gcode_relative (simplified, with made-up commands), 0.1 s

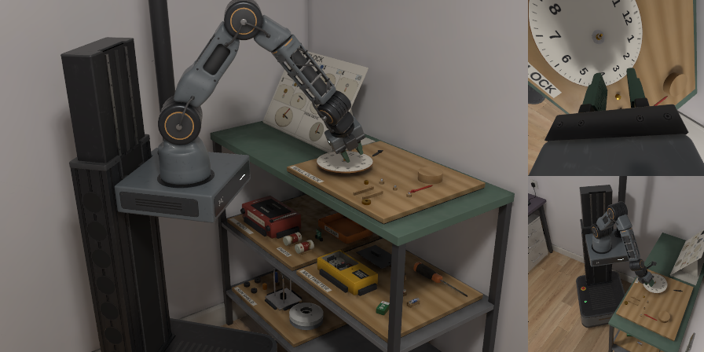R 477 239 94, 17 50 -85, 78 46 43, 34. Base. Camera 793 -1488 765, -30 87 -39, 95 31 -4

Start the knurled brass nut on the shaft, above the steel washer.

G91 G1 X4.8 Y-10.9 Z-1.0 A-3.4 B-4.0 C9.8 S33.6
